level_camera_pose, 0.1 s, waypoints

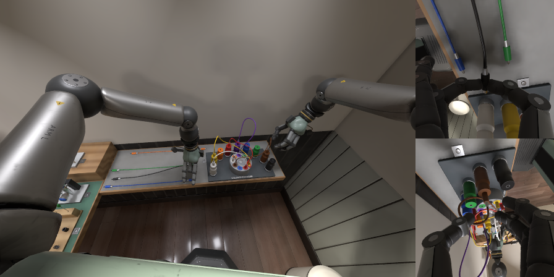R 327 500 457, -55 82 -14, 8 -12 -99, 30, tips 0 -24 145, 23 34 147, 0 23 147, -23 40 147. L -68 615 386, 2 100 -6, 25 5 97, 4, tips 0 12 128, 23 -80 144, 0 -9 130, -23 -84 143. Base. Camera 1513, 0 72 69, 100 0 0
R582625364445582486508488401030t500500500i500500500m500500500r500500500 L483654347502600494525505597004t500500500i500500500m500500500r500500500 B500500500

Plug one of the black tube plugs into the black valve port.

R584617363445583495493489401030m500500499 L483640346517598495523501597000t500485490i500501500m500525480r500495497 B500501500
